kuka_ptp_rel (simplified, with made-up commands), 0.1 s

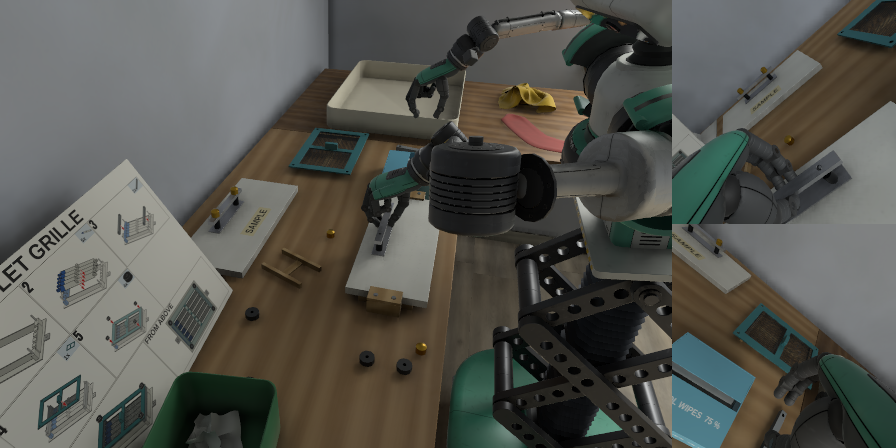R joints 72 104 -64 136 71 -56 41, 411 -342 155, 0 -1 -100, 100 0 0, 34, tips 14 23 124, 24 71 126, 7 72 126, -10 40 66, -21 39 60. L joints 106 36 -111 126 44 -76 100, 445 37 71, 4 0 -100, -100 4 -4, 10, tips 15 -34 124, 24 -59 125, 6 -59 126, -10 -43 56, -22 -42 51. Torso joints 223. Camera 334 862 638, 21 -79 -57, -97 -25 0

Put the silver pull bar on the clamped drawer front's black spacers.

R: GRIP(33.9)
L: PTP_REL {A1 -0.49, A2 -0.14, A3 -0.27, A4 -0.23, A5 -0.64, A6 0.15, A7 0.22}
L: GRIP(0.0)
L: SET_thumb({thumb_x -1.0, thumb_y 2.7, thumb_z 0.5})
L: SET_middle({middle_x 0.2, middle_y -1.7, middle_z 0.3})
